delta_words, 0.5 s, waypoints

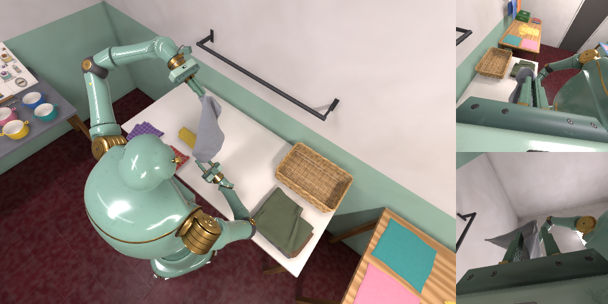R -86 1044 576, -68 -46 56, -64 1 -77, 37. L -66 627 635, 67 49 -56, -64 0 -77, 6. Base. Camera 1288, 5 86 51, 100 -6 0

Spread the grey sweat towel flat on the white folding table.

R left 5 up 3 away 4 tipaway 0 L right 0 open 2 B500500500
